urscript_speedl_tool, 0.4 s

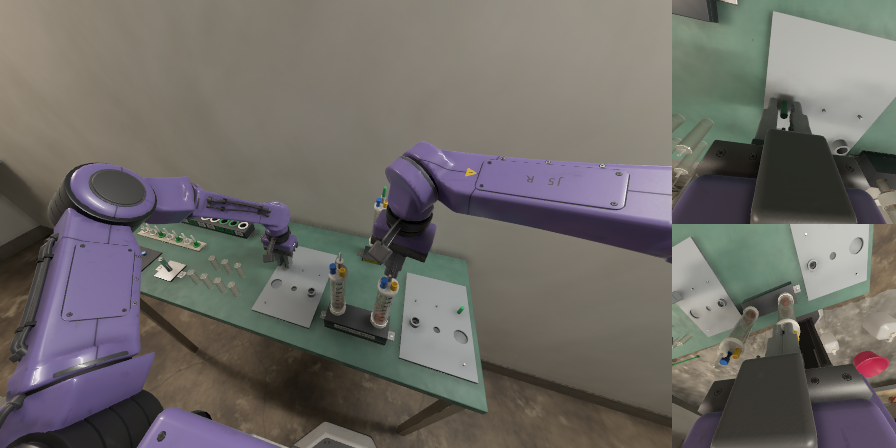R 114 371 270, 0 100 0, 89 0 -46, 4. L -172 609 468, 0 100 0, 96 0 -30, 21. Base. Camera 643, 0 68 73, 100 0 0

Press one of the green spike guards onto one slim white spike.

speedl(in_tool([0.000, 0.002, 0.000, 0.00, 0.01, 0.00]), a=5) # right
rq_move(204) # right
speedl(in_tool([-0.001, 0.000, -0.001, -0.02, 0.01, 0.00]), a=5) # left
rq_move(255) # left
set_base([0.000, 0.000, 0.000])
